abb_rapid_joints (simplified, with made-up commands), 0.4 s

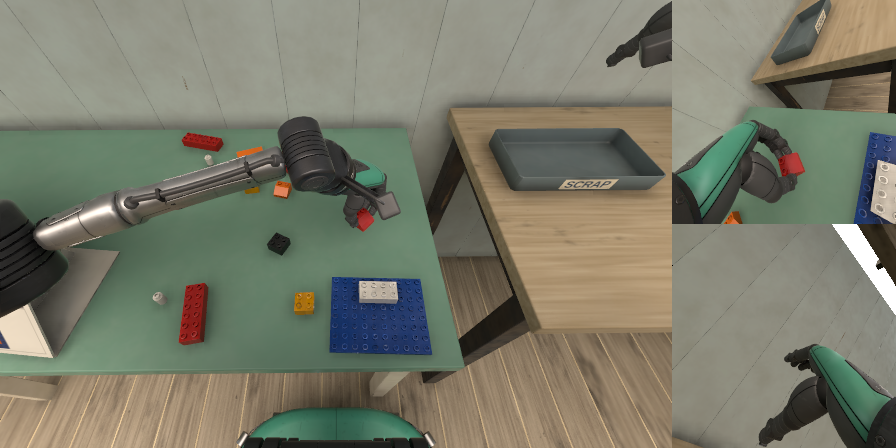R joints 24 57 5 112 21 -35 38, 636 -405 340, 81 -7 -58, 58 -5 82, 96, tips 15 -12 123, 21 106 124, 4 106 125, -13 107 122, -28 104 102. L joints 71 30 -75 109 44 -67 36, 484 -46 80, 0 0 -100, -76 65 0, 26, tips 15 -26 124, 23 -67 125, 7 -67 125, -10 -43 56, -22 -42 51. Torso joints 194. Base. Head 0 43. Camera 161 0 491, 59 0 -81, 0 -100 0
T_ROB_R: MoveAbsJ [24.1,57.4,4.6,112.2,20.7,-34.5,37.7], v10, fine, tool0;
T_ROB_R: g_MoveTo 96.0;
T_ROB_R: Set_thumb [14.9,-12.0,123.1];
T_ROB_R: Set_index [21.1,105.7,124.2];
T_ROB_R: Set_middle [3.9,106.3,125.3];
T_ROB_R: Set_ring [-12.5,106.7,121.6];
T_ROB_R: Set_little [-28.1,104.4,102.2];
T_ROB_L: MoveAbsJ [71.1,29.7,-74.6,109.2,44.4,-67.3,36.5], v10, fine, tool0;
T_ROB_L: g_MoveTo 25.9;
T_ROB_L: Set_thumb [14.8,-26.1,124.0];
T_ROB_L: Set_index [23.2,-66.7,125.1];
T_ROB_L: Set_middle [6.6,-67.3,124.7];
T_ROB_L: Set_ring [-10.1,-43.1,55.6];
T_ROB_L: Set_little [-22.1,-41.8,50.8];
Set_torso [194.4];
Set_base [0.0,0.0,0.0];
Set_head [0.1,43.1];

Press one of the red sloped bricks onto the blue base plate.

T_ROB_L: MoveAbsJ [68.4,21.4,-77.7,116.9,29.0,-86.1,63.5], v200, fine, tool0;
T_ROB_L: g_MoveTo 11.2;
T_ROB_L: Set_thumb [17.8,-51.9,115.4];
T_ROB_L: Set_index [22.2,-53.3,121.3];
T_ROB_L: Set_middle [5.5,-56.1,120.5];
T_ROB_L: Set_ring [-10.2,-43.6,55.4];
T_ROB_L: Set_little [-21.8,-41.8,50.5];
Set_base [0.1,-0.1,0.0];
Set_head [0.0,42.9];
